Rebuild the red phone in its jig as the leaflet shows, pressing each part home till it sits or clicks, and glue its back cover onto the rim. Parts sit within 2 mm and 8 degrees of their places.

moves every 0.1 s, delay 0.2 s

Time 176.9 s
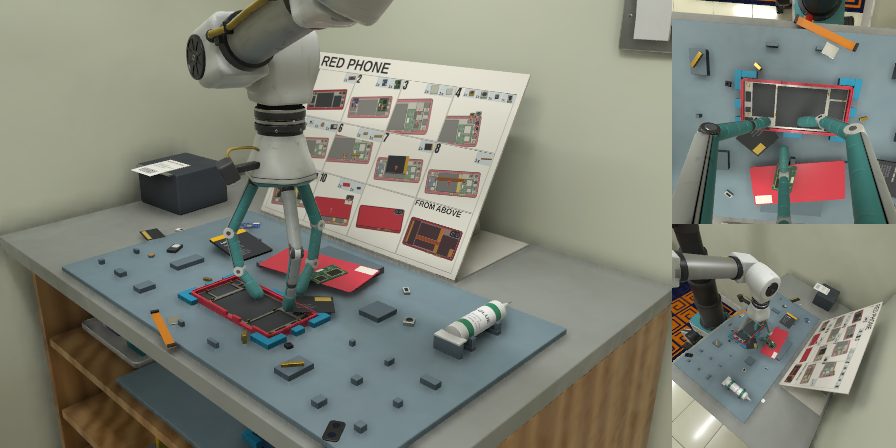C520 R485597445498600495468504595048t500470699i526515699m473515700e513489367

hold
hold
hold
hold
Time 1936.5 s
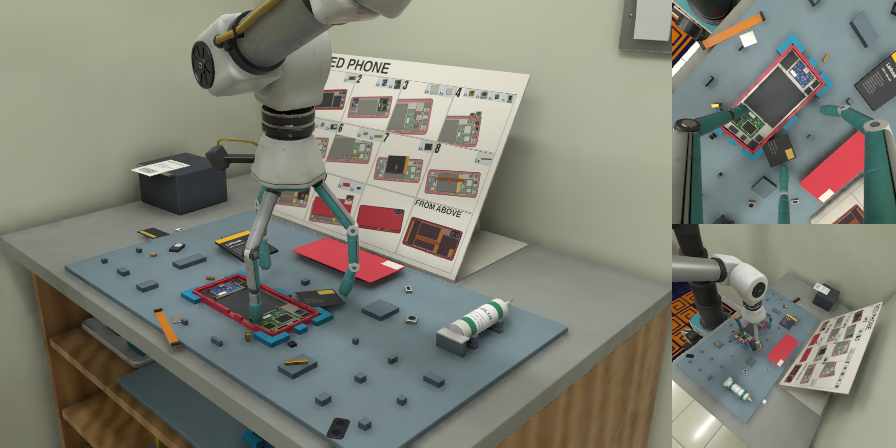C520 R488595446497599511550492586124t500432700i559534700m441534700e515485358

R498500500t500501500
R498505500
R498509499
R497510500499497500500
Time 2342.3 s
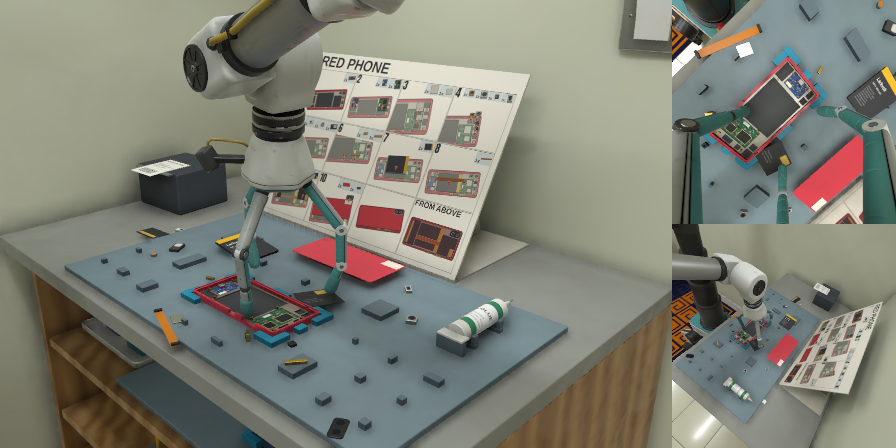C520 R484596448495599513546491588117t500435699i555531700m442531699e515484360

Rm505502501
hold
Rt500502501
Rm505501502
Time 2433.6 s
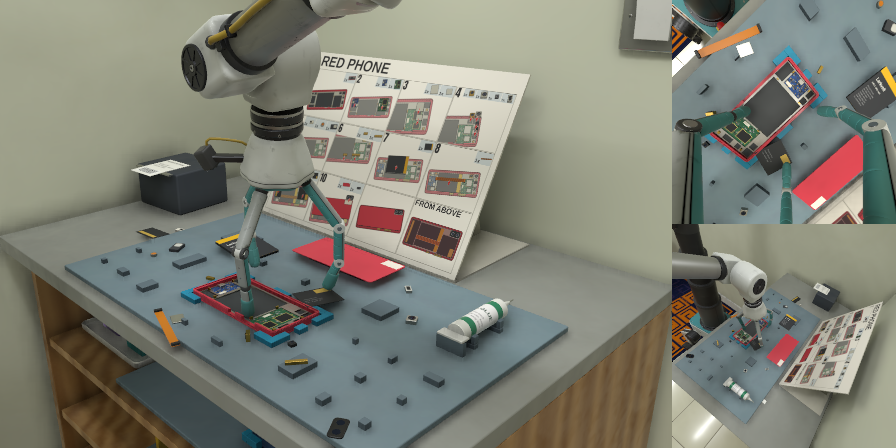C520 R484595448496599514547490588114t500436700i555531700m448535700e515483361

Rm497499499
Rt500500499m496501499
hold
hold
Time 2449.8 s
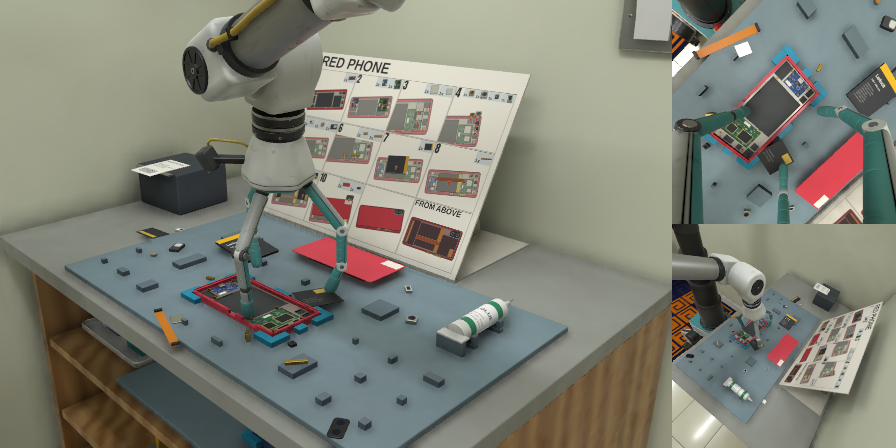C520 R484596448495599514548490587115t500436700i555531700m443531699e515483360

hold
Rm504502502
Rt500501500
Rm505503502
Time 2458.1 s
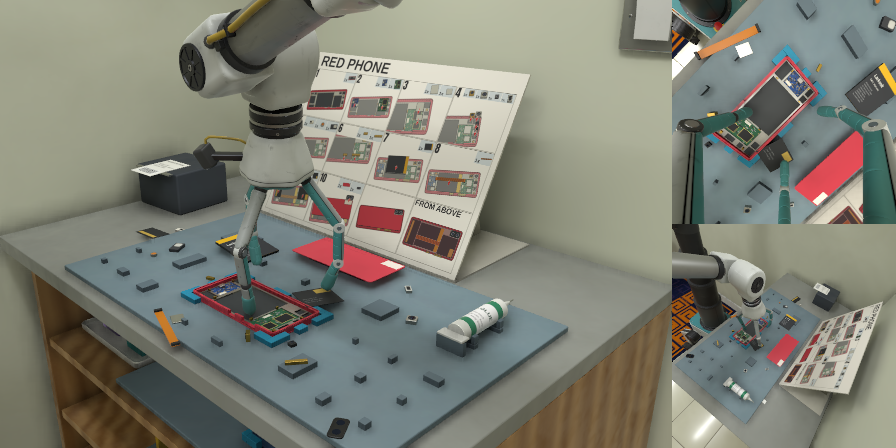C520 R484594448497599514549489587110t500439700i555531700m449530701e515483359

Rm496502499
R498501499
R499505499500500501500
R499510500499499502500
R498510501499497502500
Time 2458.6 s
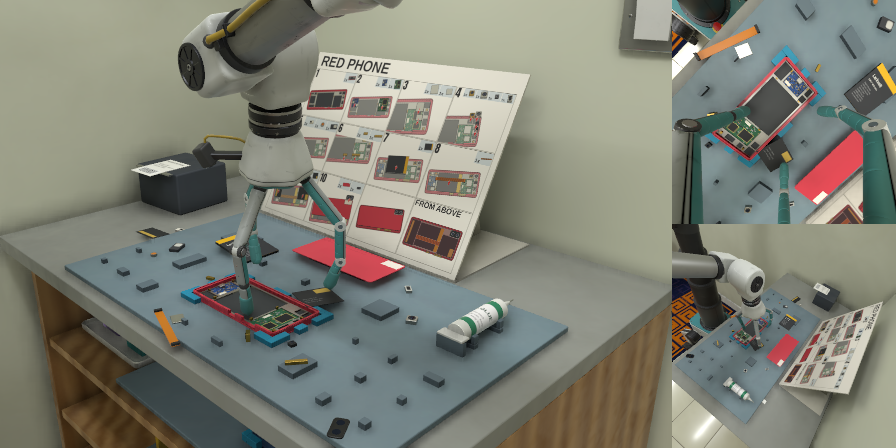C520 R484594448497599515549489586115t500435700i555531700m445532699e515483359

R496508502499494502500
Rt500501500
Rt500501500m502501501
hold
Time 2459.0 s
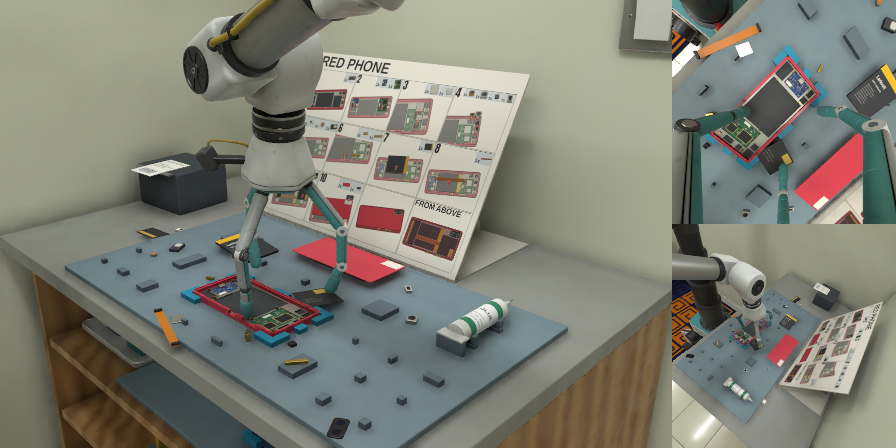C520 R484596448495599514547490588116t500435699i555531700m443531699e515483360

Rt500502500m504501502
Rm504501502
Rm505501502
Rt500502501m505502502
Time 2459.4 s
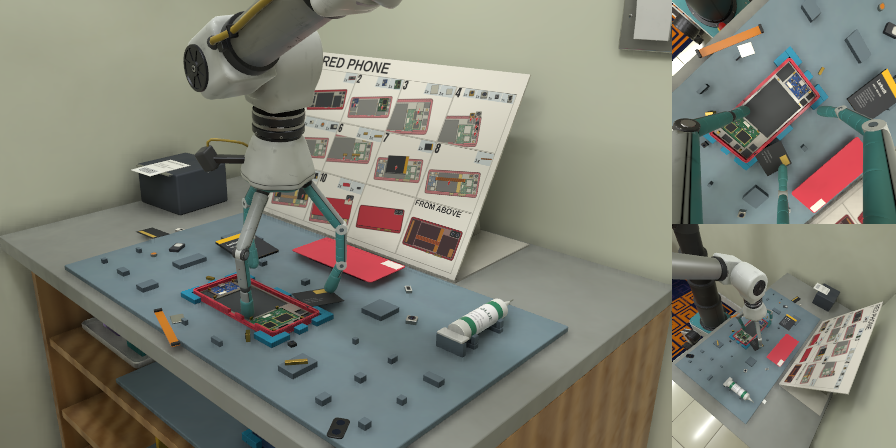C520 R484596448494599513545491589117t500435699i555531700m442531699e515483361

Rm506502502
Rt500503501
Rm507502501
hold
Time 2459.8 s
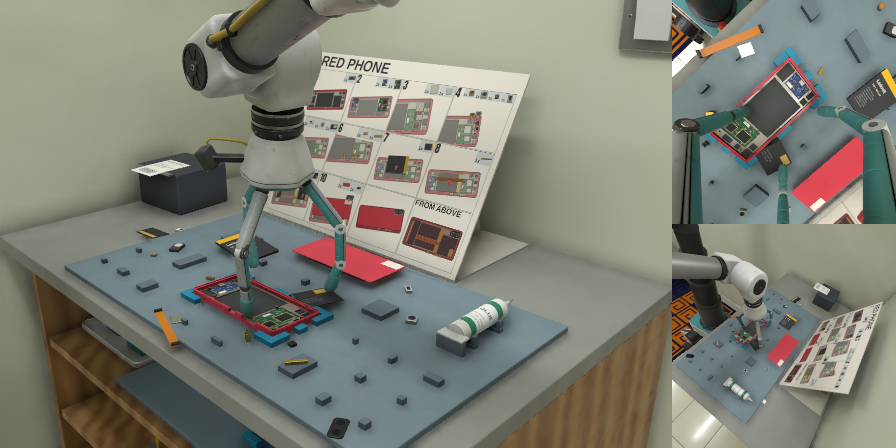C520 R484595448495599513545491589117t500435699i555531700m442532699e515483361

hold
Rm507502501
Rm507502501
Rm508502501
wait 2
R497507499
R498502498502502500500m507501502
R499497497502504499500
R499496497502504499500m505499502
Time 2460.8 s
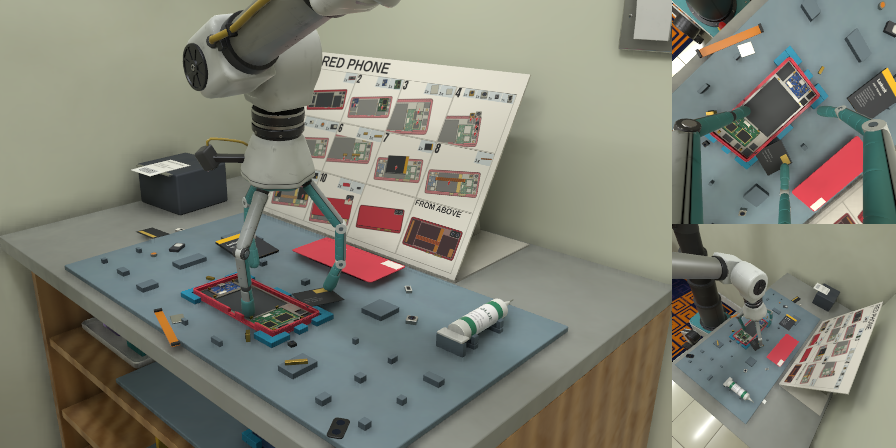C520 R484595448495599513545491589115t500436699i555531700m445534699e515483361

Rm502498500
R498498499501501500500t500499500m498498500
R498499500t500498500m495499499
Rm495499499
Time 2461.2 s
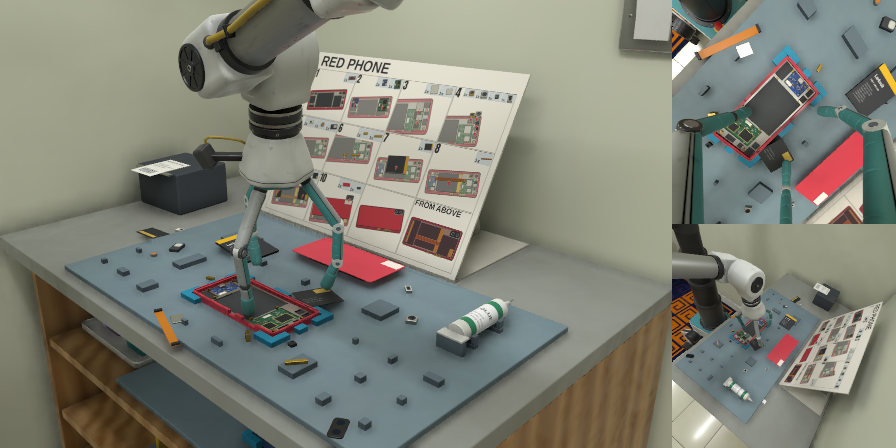C520 R484594448496599514549489587111t500438700i555531700m451533701e515483359

Rm496500499
R499503500500500501500
R499508500e500499506
R498510501499498502500e500499508
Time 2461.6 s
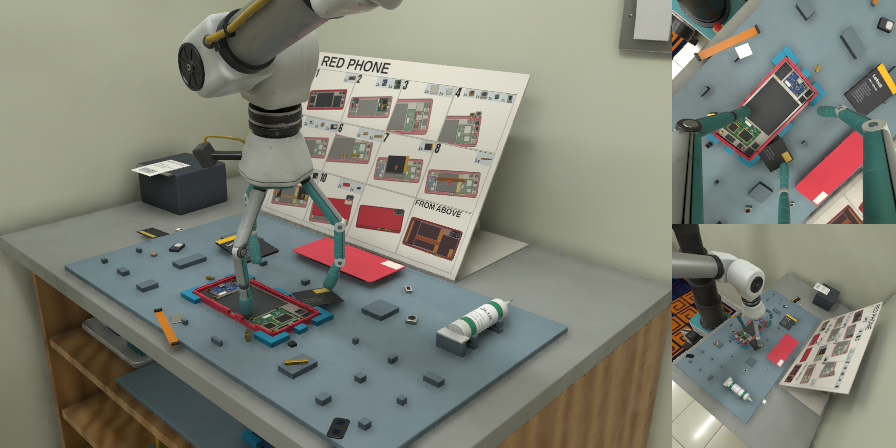C520 R484594448496599515549489586115t500436700i555531700m445532700e515483359

R497509501499495502500
R496508501499494501500
hold
Rt500501500m503501501
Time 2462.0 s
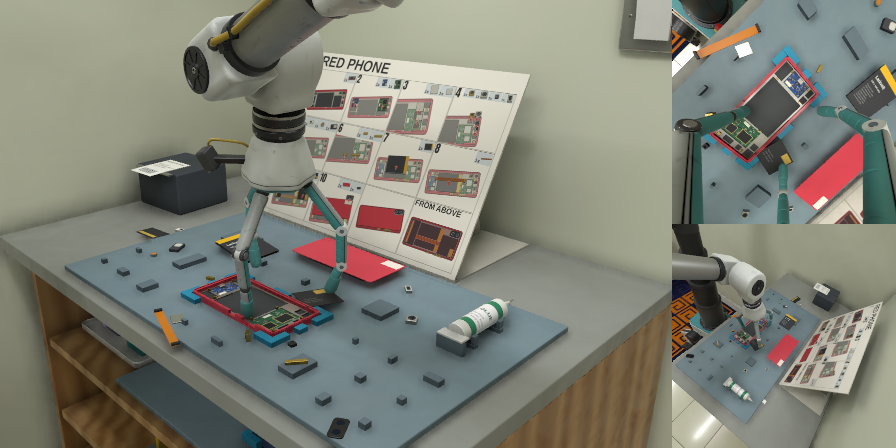C520 R484595448494599514547490588116t500436700i555531700m443531699e515482360

R498507499500499501500
Rm505502501
Rm506502501
R498507499t500501500
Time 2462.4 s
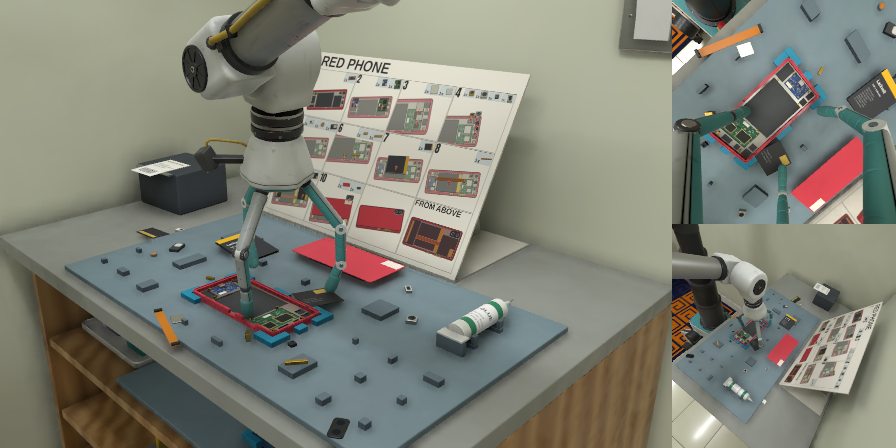C520 R484596448495599513545491589117t500436699i555531700m441531699e515482362

Rm507503502
hold
Rm507503502
Rm508503502
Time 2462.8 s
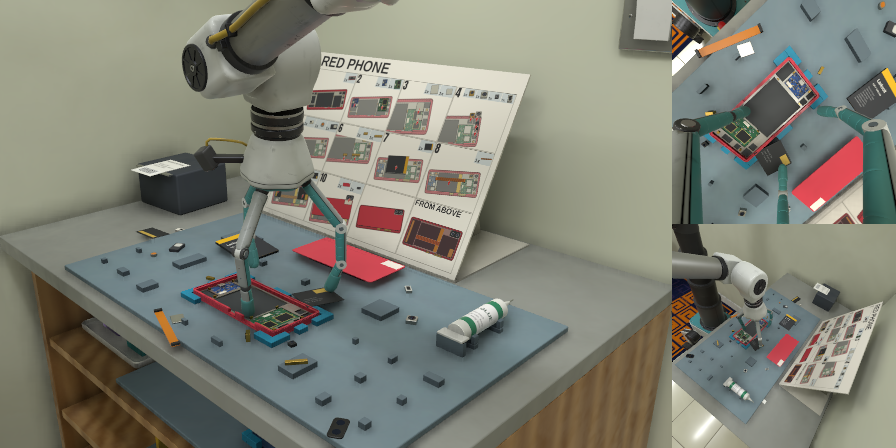C520 R484595448495599513545491589116t500436699i555531700m442531699e515482362

hold
Rm508503502
Rm508502501
Rt500501501
hold
Rm506500501
hold
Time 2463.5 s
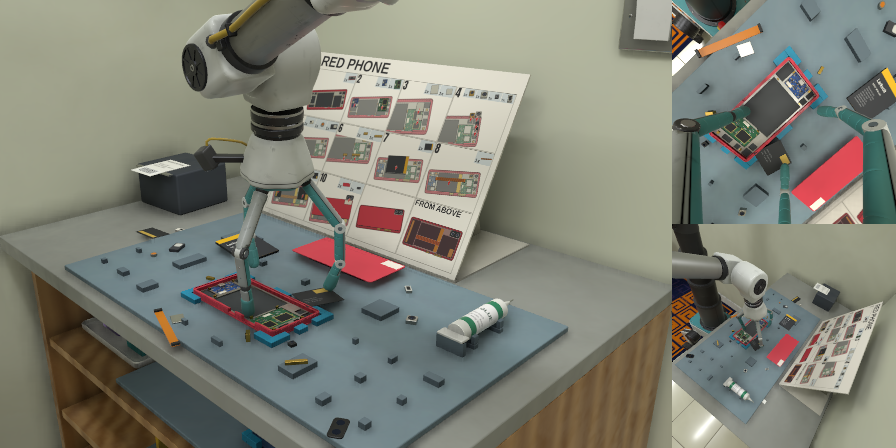C520 R484595448495599513545491589116t500436699i555531700m445534700e515482362

R498504498501500501500m505498501
R499499497502504500500
R499496496502505499500m504497501
R499496497m502496501
Rm499497500
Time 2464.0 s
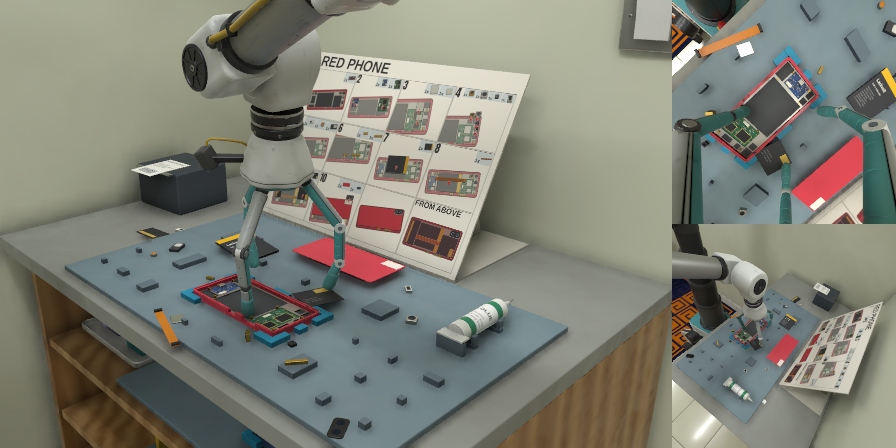C520 R484595448495599513546490588115t500436700i555531700m447535700e515482361

R498499499t500499500m496500500
Rm495501499
hold
hold
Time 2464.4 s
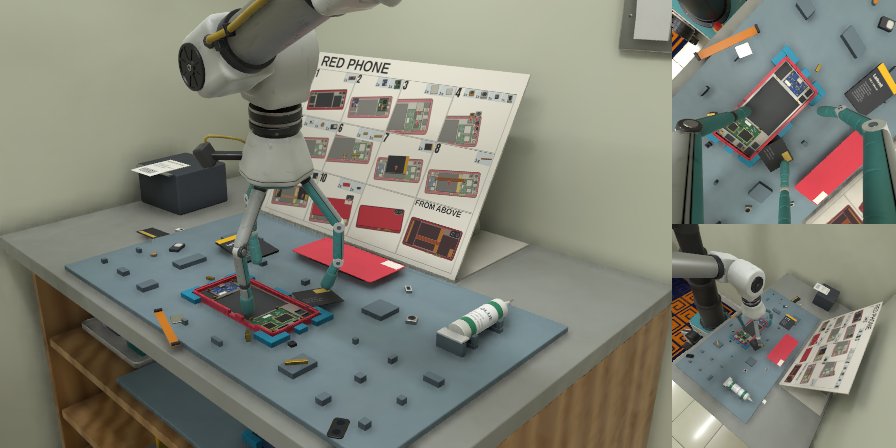C520 R484594448497599515549489586112t500437700i555531700m448531700e516482359

R498505500500500501500
R498509500499500502500
R498511501499497502500
R496508502499494502500
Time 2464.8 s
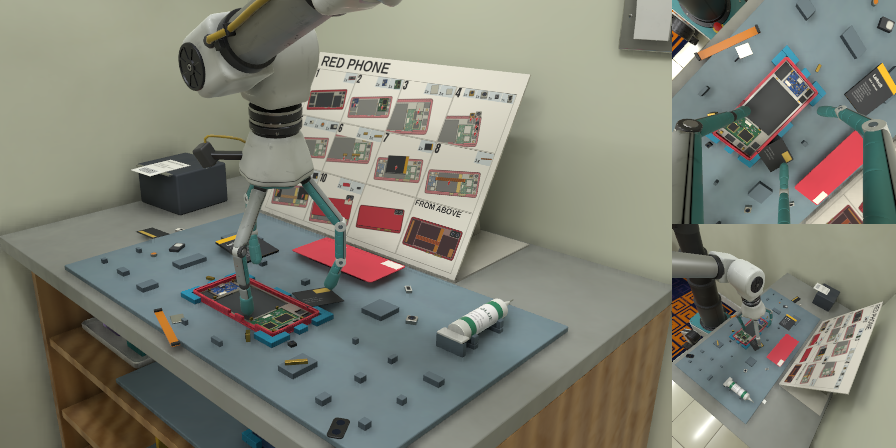C520 R484594448496599515549489586115t500436700i555531700m445532700e516482359

hold
hold
Rt500501500m503501501
Rm504502502
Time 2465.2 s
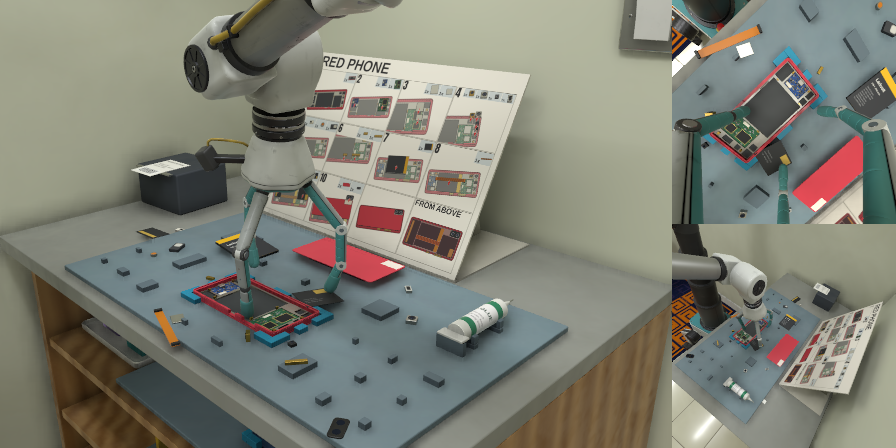C520 R484596448494599513546491589117t500435700i555531700m442531699e515482361

Rm505502502
Rt500501500
Rm506502501
hold
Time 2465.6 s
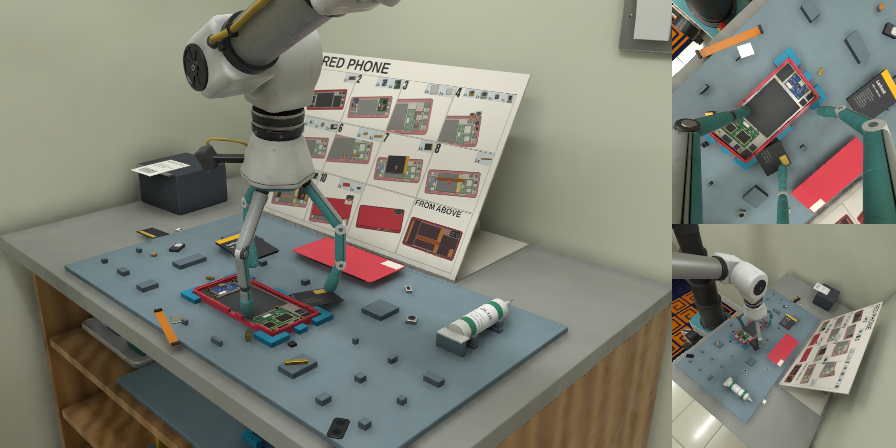C520 R484595448494599513545491589117t500435699i555531700m442531699e515482361

Rm507502501
hold
Rm508502502
Rt500502501
Rm508503502
R498508499m509503501
hold
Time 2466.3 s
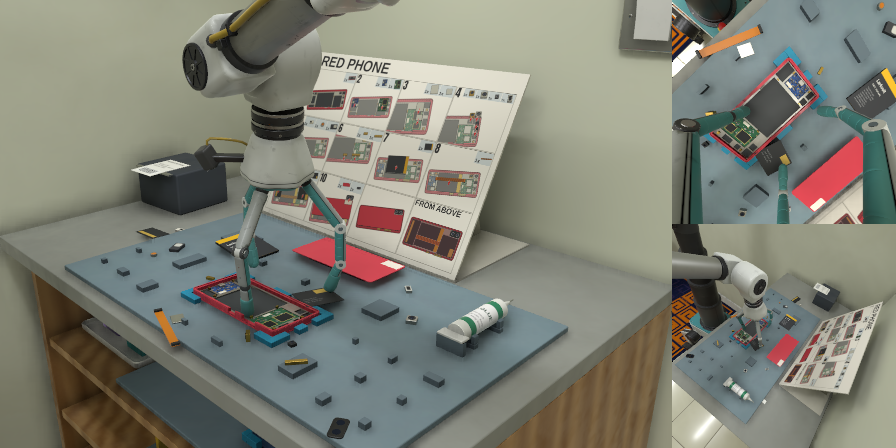C520 R484595448495599513546491589116t500436700i555531700m442532699e515482362

Rm509502501
Rm508501501
R497507499
R498502498502502500500t500502500
R499496497502504499500m505499502
R499495497502505499500m504498501
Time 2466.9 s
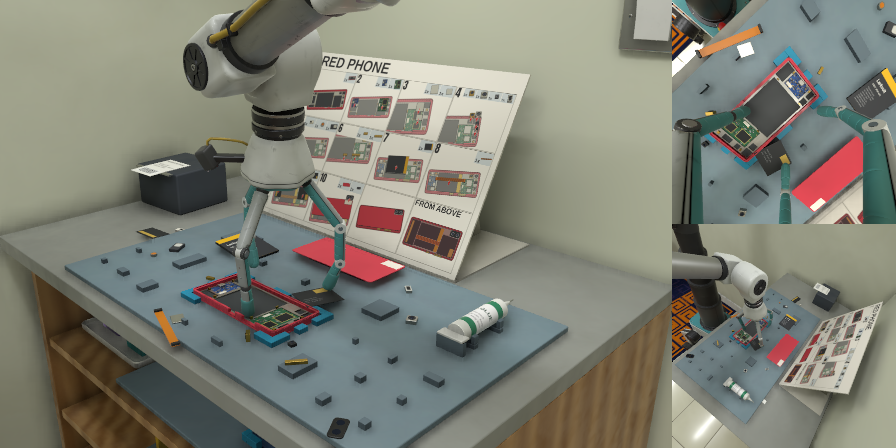C520 R484595448495599513545491589115t500436700i555531700m446534699e515482362

Rm501497501
R498498498501501500500t500499500m496498500
Rm495499499
Rm495500499
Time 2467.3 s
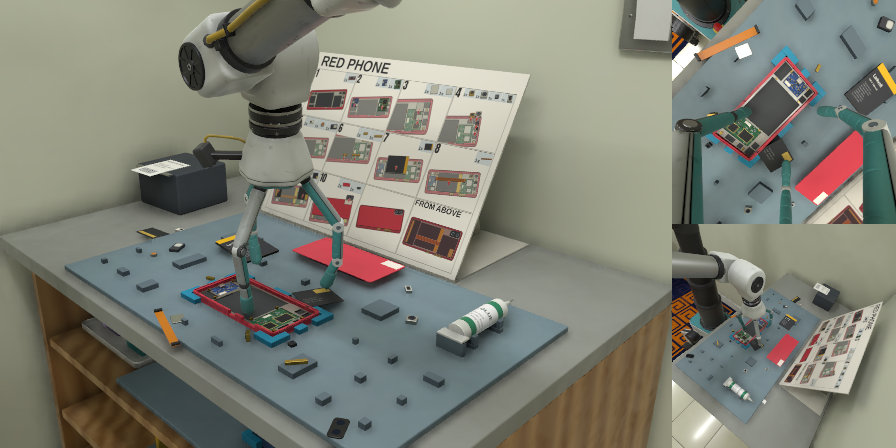C520 R484594448496599515550489586111t500437700i555531700m450533701e515483359

Rt500499500
R498503500
R499508500499500501500
R498511501499498502500
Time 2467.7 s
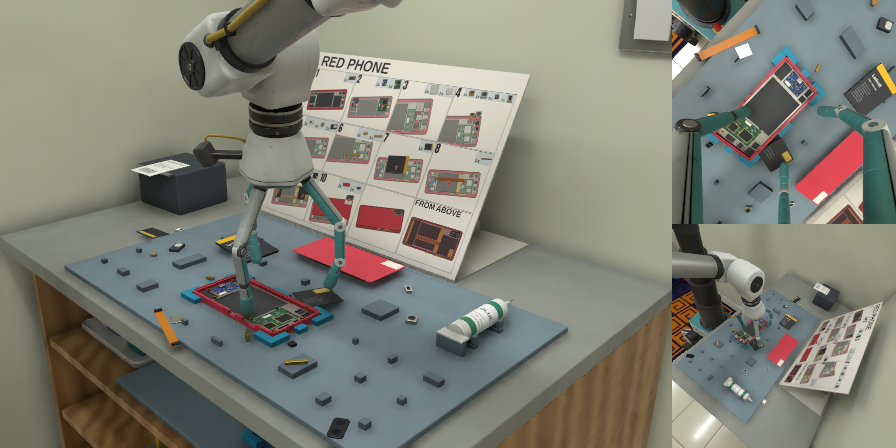C520 R484594448496599515549489586114t500436700i555531700m445532700e515482359

R497510501499495502500
R496508501499494502500
hold
hold
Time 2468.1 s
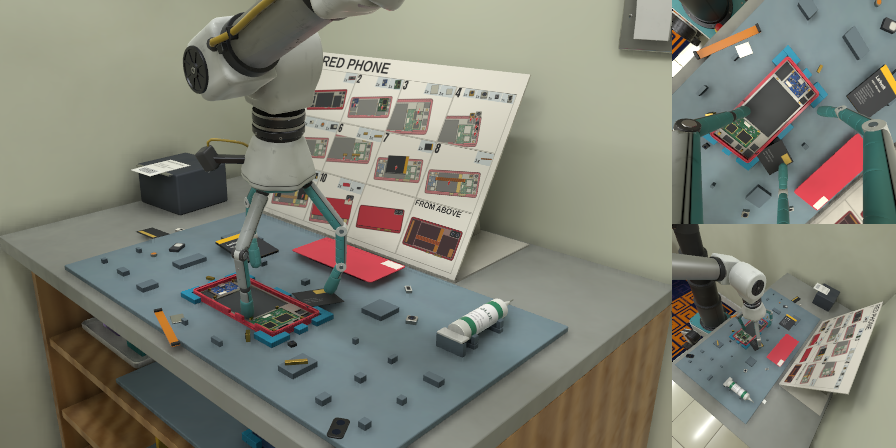C520 R484596448495599514547490588116t500436699i555531700m443531699e515483360

Rm504502501
Rt500501500m504503501
R498507499501499501500m505503501
hold
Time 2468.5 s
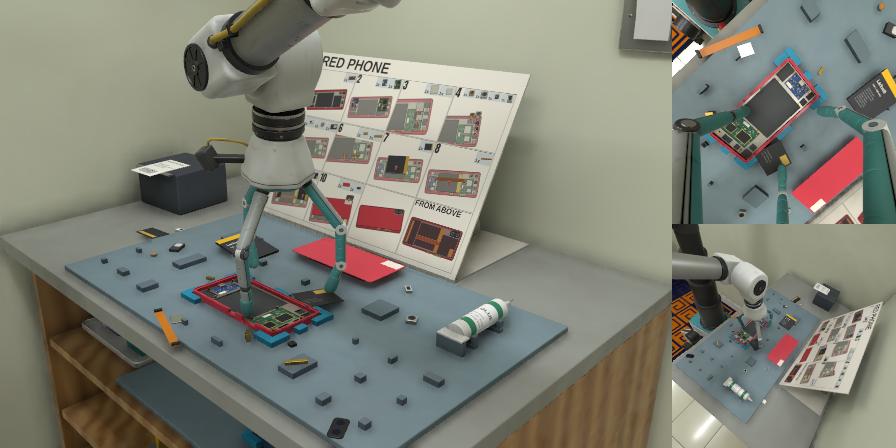C520 R484596448494599513545491589117t500435699i555531700m442530699e515483361

Rt500501501m506504501
hold
Rm507504502
Rm507504502
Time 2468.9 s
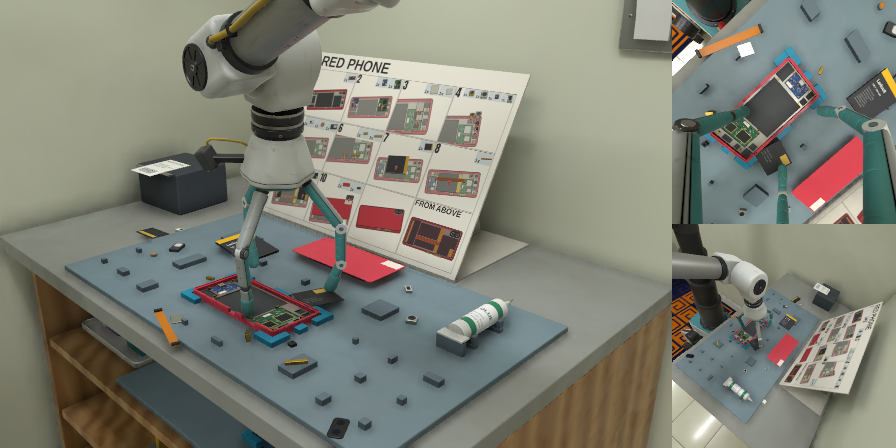C520 R484595448495599513545491589116t500435699i555531700m442531699e515483361

hold
Rt500502500
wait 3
Rm504500501
Rt500503501m504499501
R498505498501501501500
R499499497502504500500m503498501e501497496
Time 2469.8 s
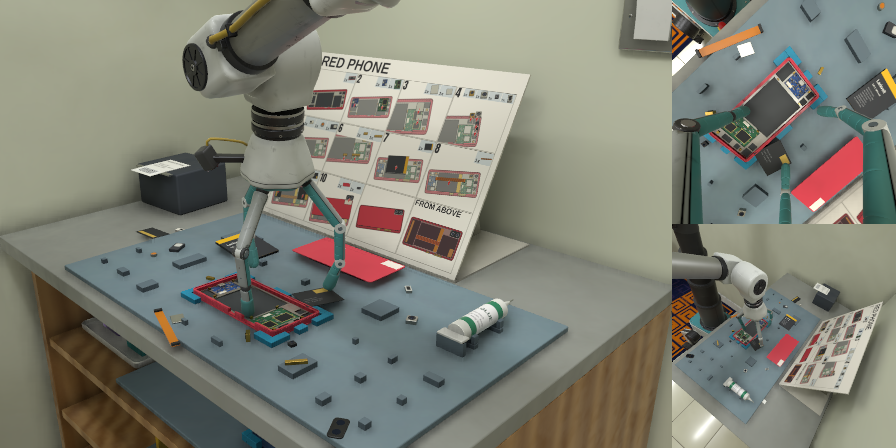C520 R484595449495599513545491589116t500435699i555531700m446535699e515483361

R499496496502505499500m503497501
R499496497m501496501
Rt500499500m499497500
Rm497499500
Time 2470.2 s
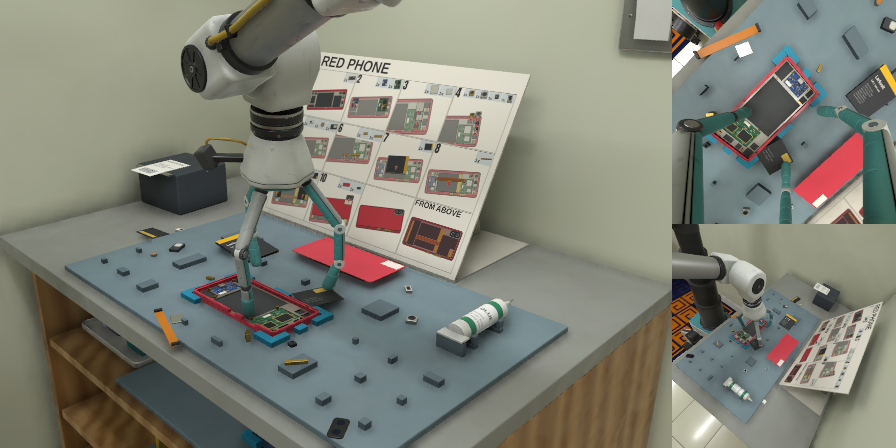C520 R484595448496599514548489587112t500438700i555531700m448533700e515482360

Rt500498499m497500499
hold
hold
R499505500500500501500
R499509500499500502500
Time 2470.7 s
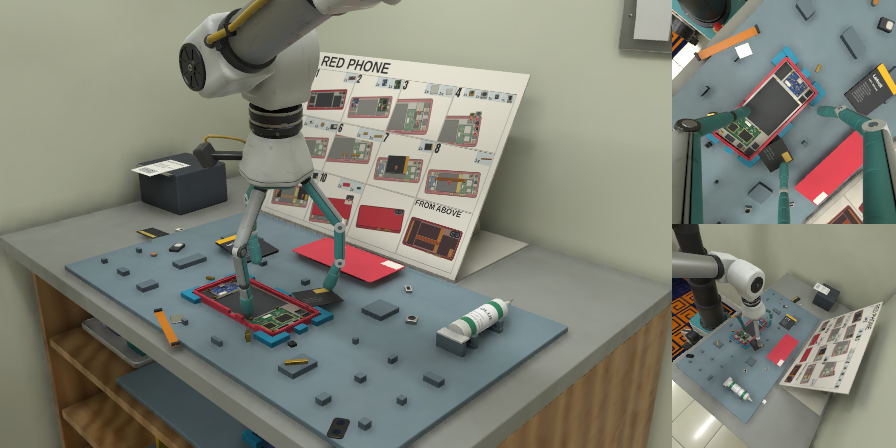C520 R484594448496599515549489586114t500436699i555531700m445532700e516482359

R498511501499497502500
R496508501499495501500
R495507501499494501500
Rt500500501m501502501
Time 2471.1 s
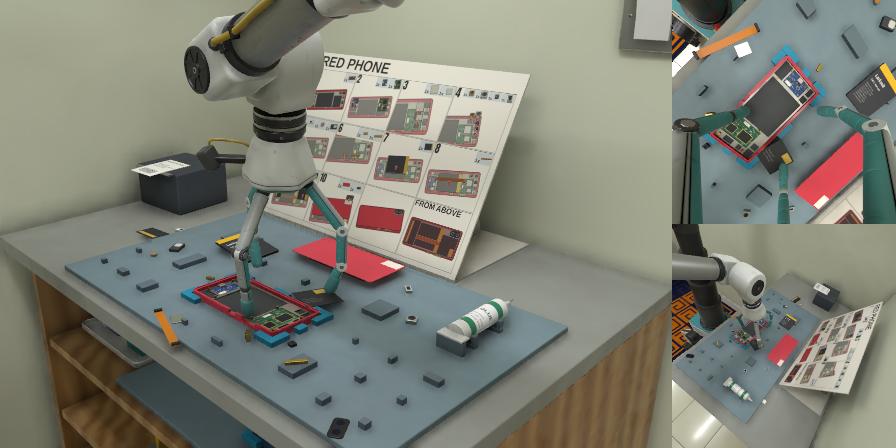C520 R484596448495599514548490587115t500436699i555531700m444531699e515482360

Rm502502501
Rm504503501
hold
R498507499m505503501
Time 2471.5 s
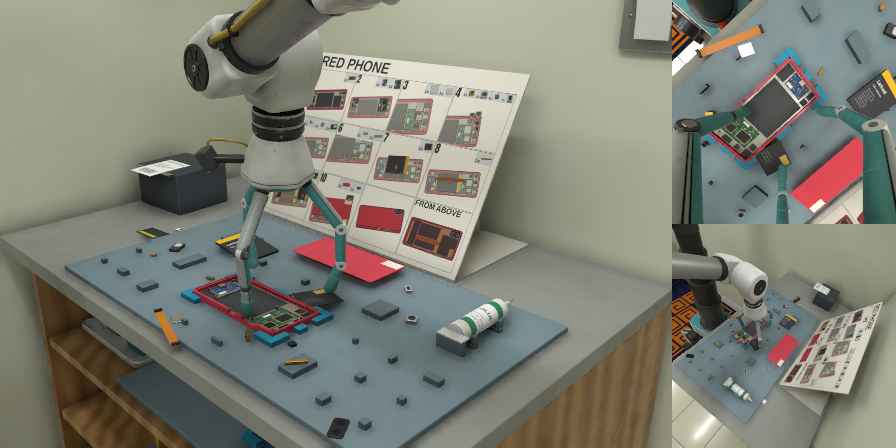C520 R484596448494599513545491589116t500436700i555531700m441530699e515482362

Rm506504502
hold
Rm507504502
hold
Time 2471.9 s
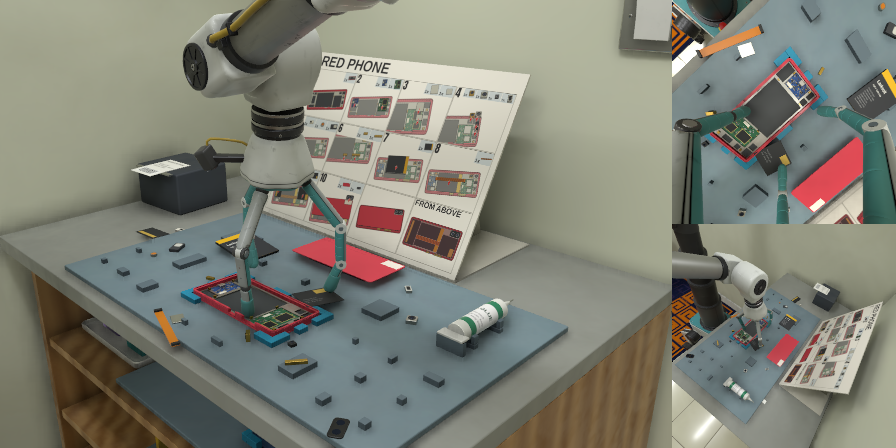C520 R484595448495599512545491589116t500436700i555531700m442531699e515482362

Rm508505502
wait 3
Rm506501501
Rt500501500
hold
R498507498501500501500m504499501
R499502497502503500500
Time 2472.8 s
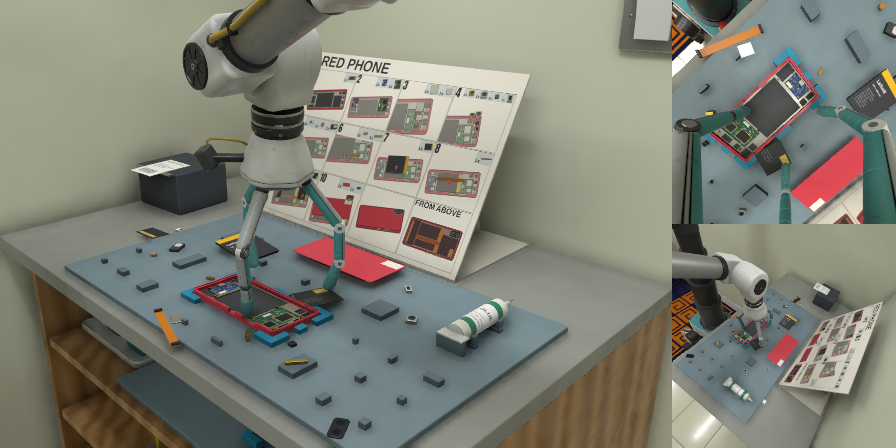C520 R484595449495599512545491589116t500435699i555531700m446535700e515482362

R500497496503505499500m503498501
R499495496m502497500
R499496497502503500500m500496500
Rm498498499
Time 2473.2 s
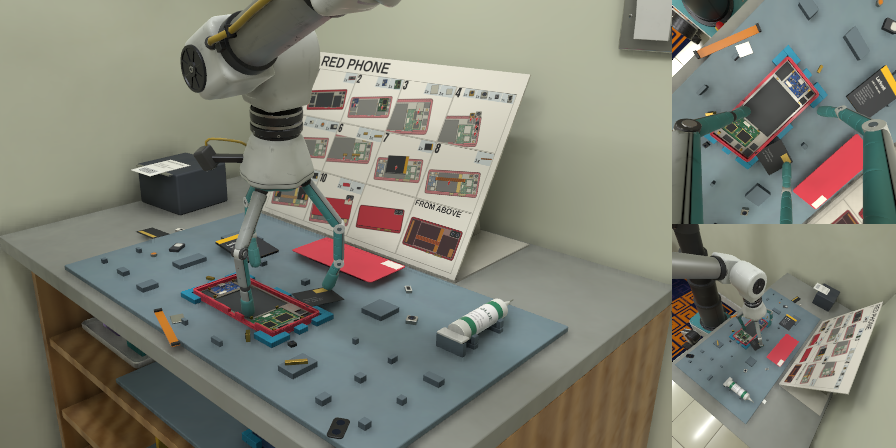C520 R484595448496599514548489587113t500436700i555531700m449534700e515482361

R498500500t500499500m496500499
hold
hold
R499505500499500501500m499500500
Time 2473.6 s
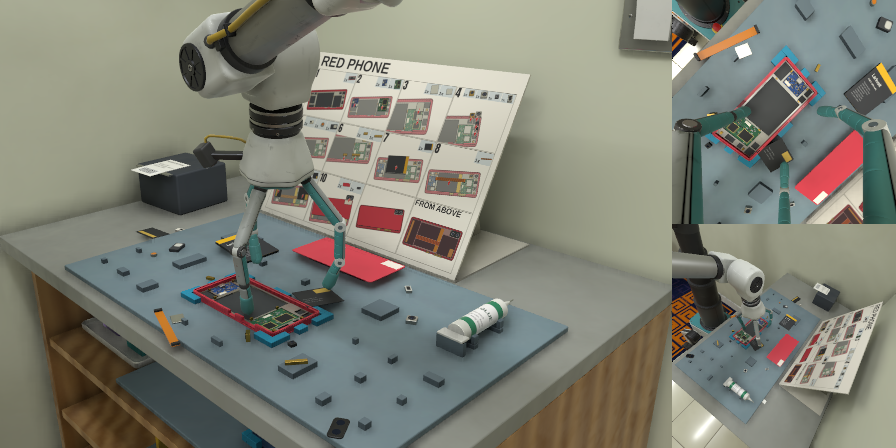C520 R484594448496599515550489586114t500436700i555531700m446532699e516482359

R499510500499499501500
R498511501498496502500
R496508501499494501500
R496507501499494501500
hold
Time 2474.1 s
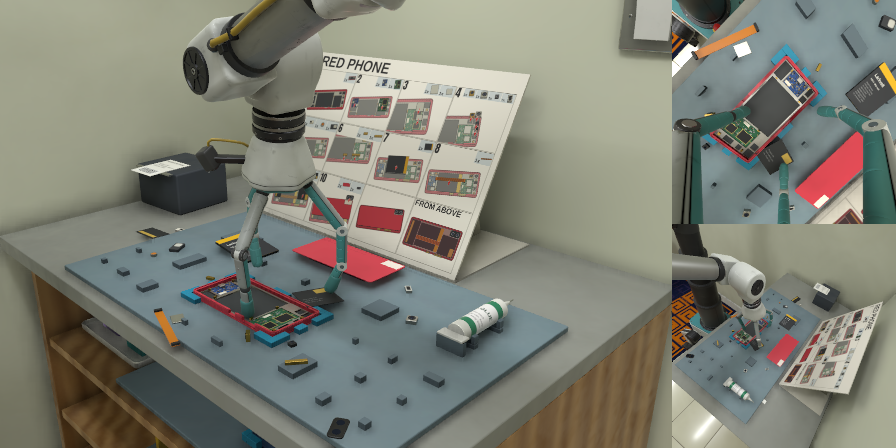C520 R484595448495599514549490587115t500436699i555531700m444532699e515483360

Rm503501501
Rt500501500m504502502
Rm505502502
Rm506503502
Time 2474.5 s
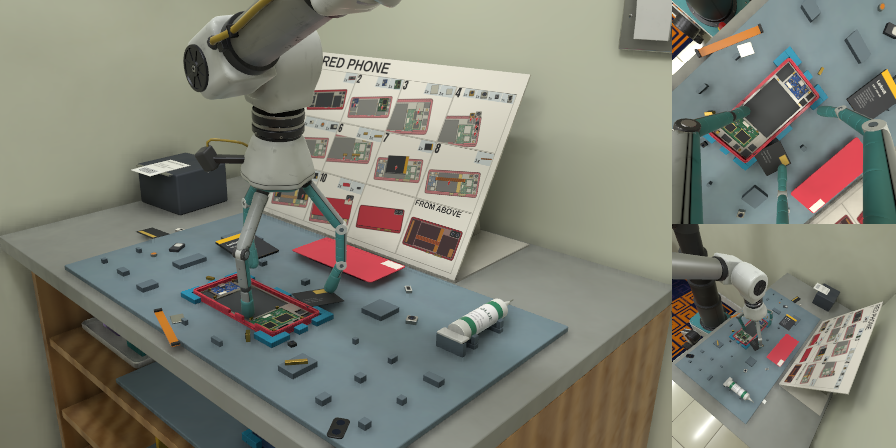C520 R484596449494599513545491589117t500436699i555531700m441531698e515482362

hold
Rm507503502
Rt500500501
Rm507503501
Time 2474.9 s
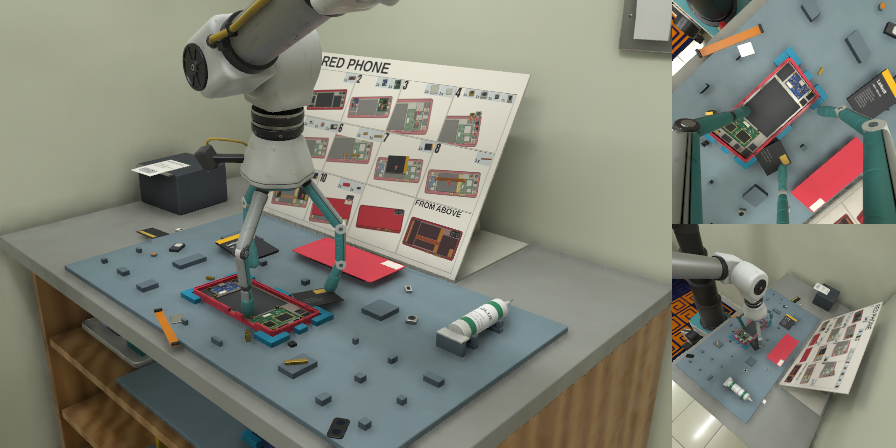C520 R484595448495599513545491589116t500436699i555531700m442531699e515482362

R497508499
Rm507504501
Rm507503501
hold
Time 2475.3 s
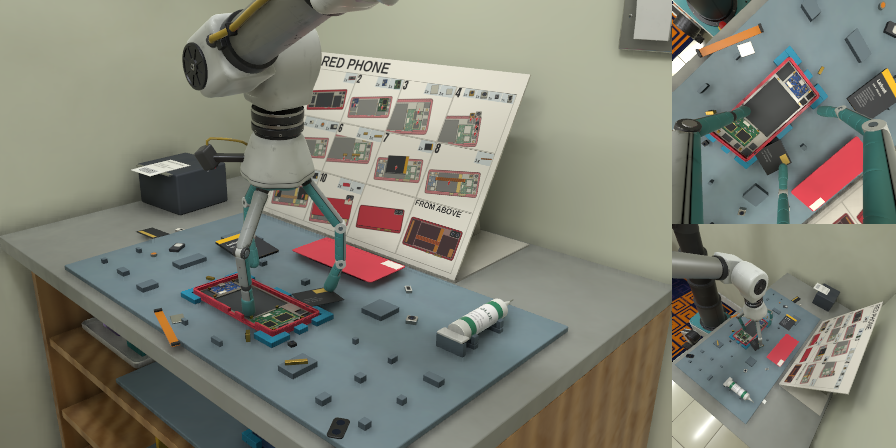C520 R484595448495599512545491589116t500436700i555531700m443531699e515482362

Rm507503501
hold
Rm506501501
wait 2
Rm504499502
hold
Rm503498502
Rt500501500m503498501
Rm503497501
hold
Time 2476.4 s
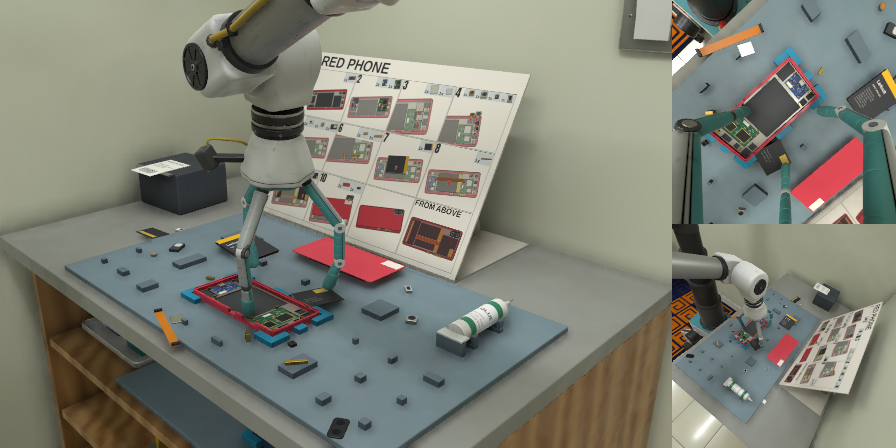C520 R484595449495599513544491589115t500435699i555531700m446534700e515482362

Rm502497501
Rm502496501
hold
Rm502496501
Rt500502501
R498506497501501502500m501496501
R498503497501502501500m501495501
R498500497502503500500
R498497496502504499500t500503500
R498494497m500495500
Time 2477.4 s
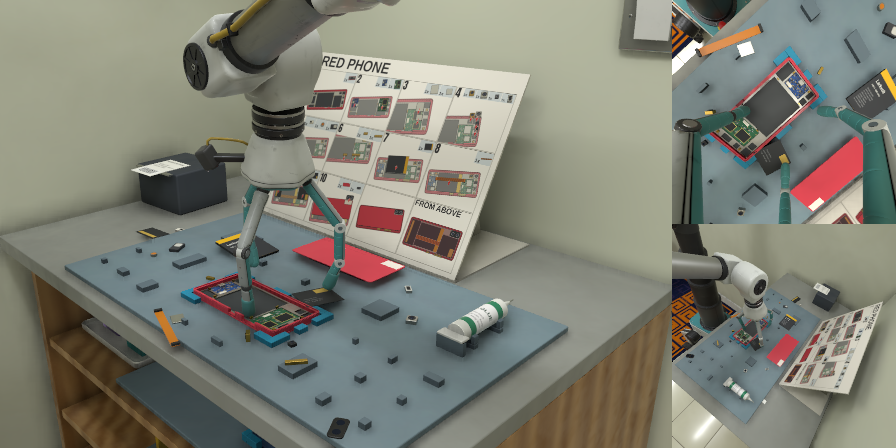C520 R484595449495599513545491589115t500435700i555531700m446534700e515482361

R499491498501503500500t500500499m499498500
R498492499500501501500t500498500m499501499
R499495500t500498500m498503499
Rm499503499
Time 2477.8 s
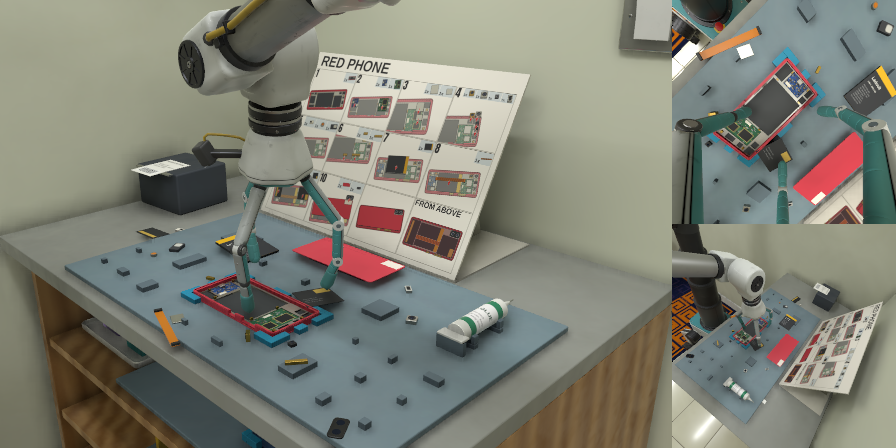C520 R484593448496599515548489587112t500437699i555531700m446528700e516482359

Rm499502500
hold
hold
hold
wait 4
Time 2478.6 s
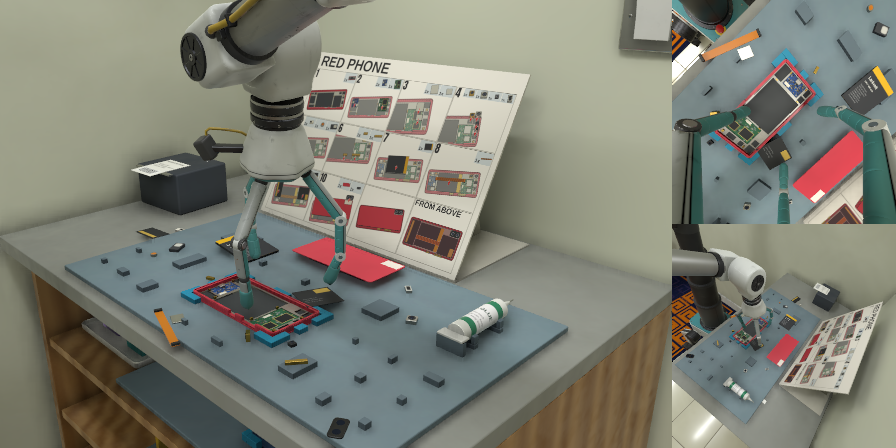C520 R484592448495599514548490587115t500436700i555531700m444532700e516481359

hold
hold
hold
hold
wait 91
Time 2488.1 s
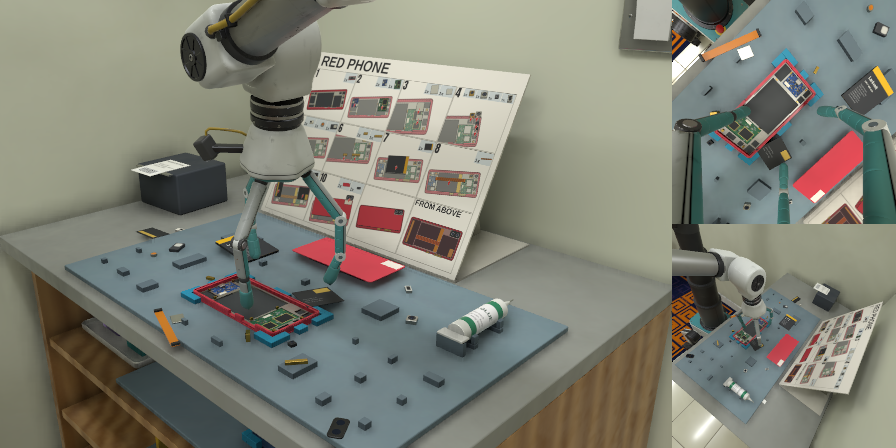C520 R484592448495599514548490587115t500436700i555531700m444532700e516481359

hold
hold
hold
hold
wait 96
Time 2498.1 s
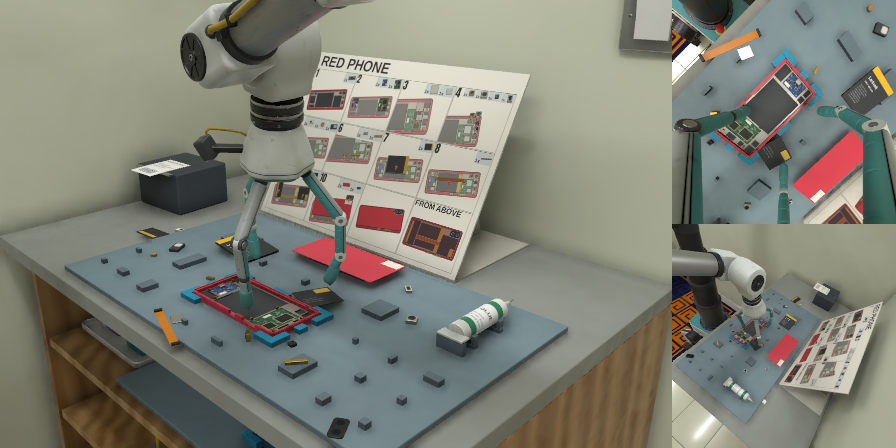C520 R484592448495599514548490587115t500436700i555531700m444532700e516481359

hold
hold
hold
hold
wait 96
